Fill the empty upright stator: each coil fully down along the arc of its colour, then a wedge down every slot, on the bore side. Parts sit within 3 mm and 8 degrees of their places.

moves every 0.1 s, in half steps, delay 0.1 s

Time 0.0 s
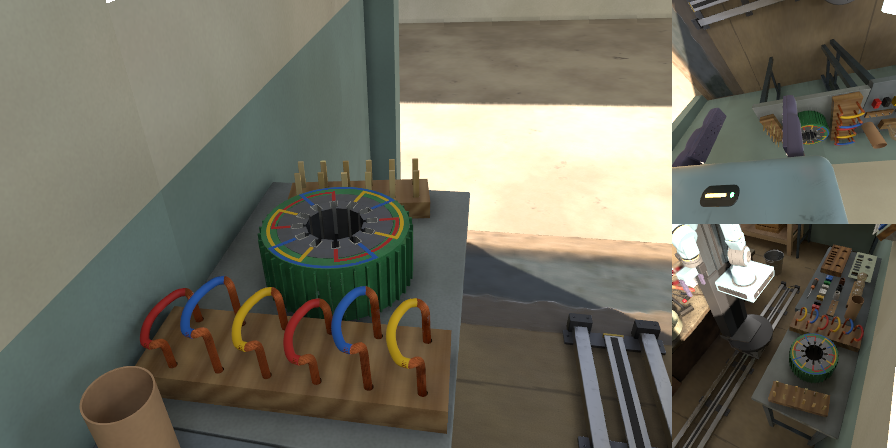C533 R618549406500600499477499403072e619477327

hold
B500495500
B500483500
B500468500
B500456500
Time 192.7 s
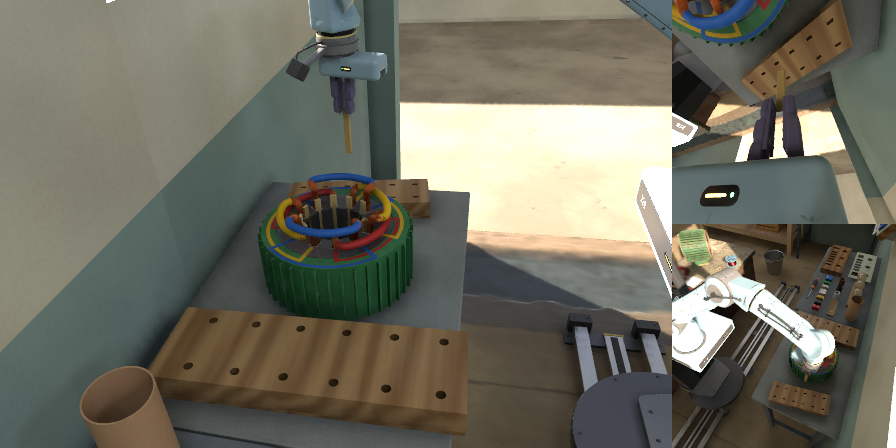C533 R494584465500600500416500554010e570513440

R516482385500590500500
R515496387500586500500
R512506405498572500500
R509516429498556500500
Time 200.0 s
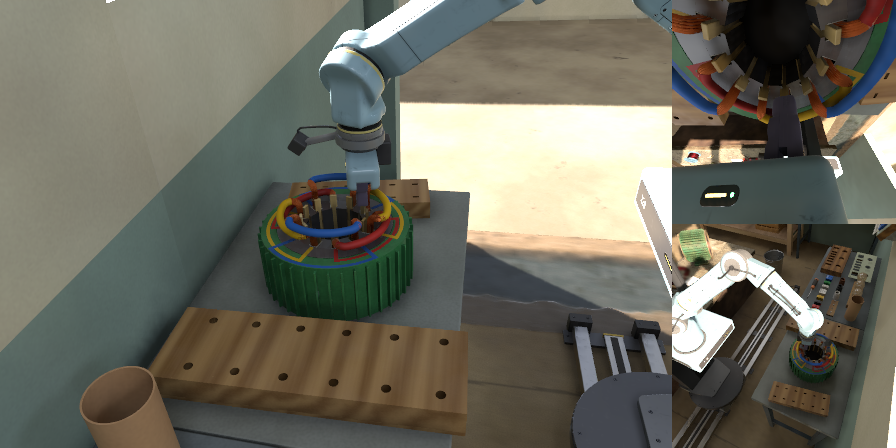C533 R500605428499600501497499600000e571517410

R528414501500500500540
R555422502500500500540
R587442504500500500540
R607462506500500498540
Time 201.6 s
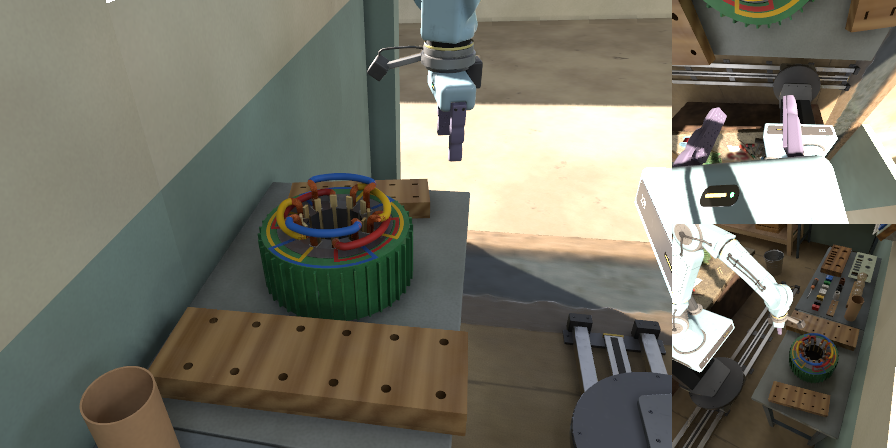C533 R530581429499600501497499600072e601491412

hold
hold
hold
hold
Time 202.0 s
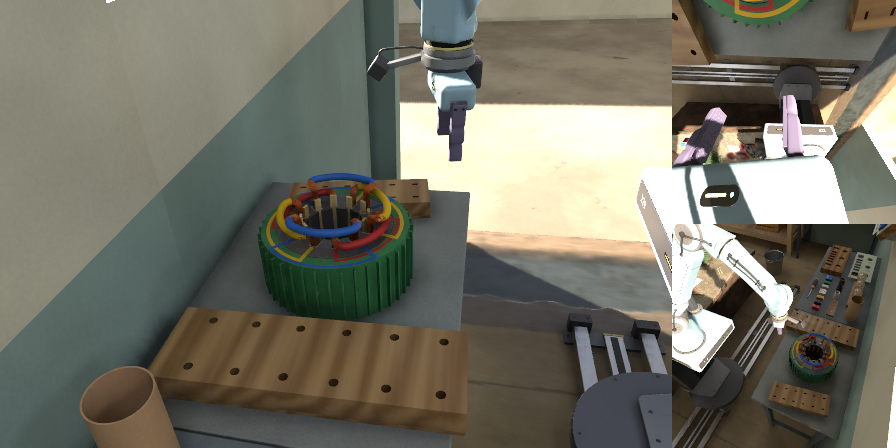C533 R530581429499600501497499600072e601491412

done
